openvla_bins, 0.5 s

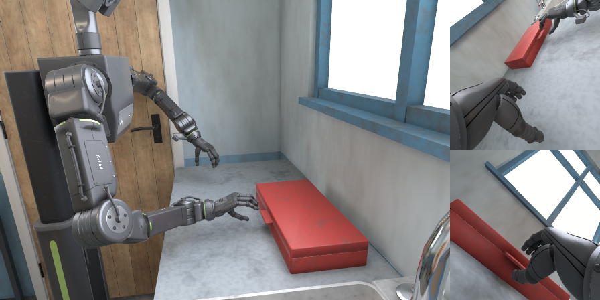R 78 190 923, 84 49 22, 53 -83 -18, 39, tips 13 13 105, 17 65 105, 3 65 106, -10 66 102, -23 68 92. L -82 62 1270, 10 96 26, -87 -5 50, 72, tips 13 3 104, 17 -82 105, 4 -82 105, -10 -82 102, -24 -82 89. Base. Camera 514, -5 -96 -28

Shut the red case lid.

102 119 114 126 117 165 255 128 109 127 128 148 127 128 147 127 128 146 128 128 143 125 128 128 128 128 128 128 255 128 133 127 128 123 127 128 121 128 128 122 128 128 124 125 128 128 128
